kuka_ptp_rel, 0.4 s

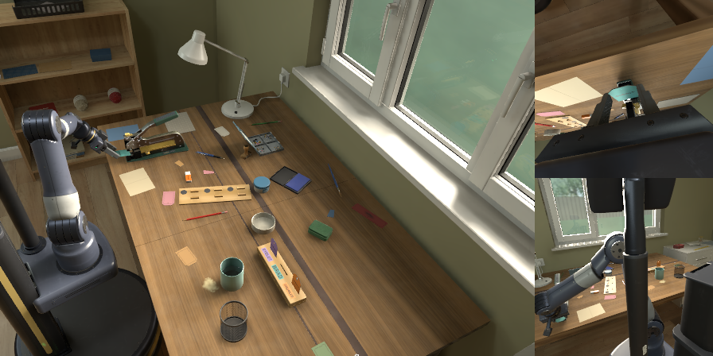R joints -64 21 96 -42 60 94, 360 321 810, 58 -13 -80, 18 98 -3, 47. Torso joints 266. Base. Camera -30 -1145 1929, 49 57 -66, 79 -62 5

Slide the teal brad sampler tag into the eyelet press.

PTP_REL {A1 1.50, A2 -4.19, A3 5.55, A4 -1.12, A5 -6.75, A6 -6.25}
GRIP(36.9)
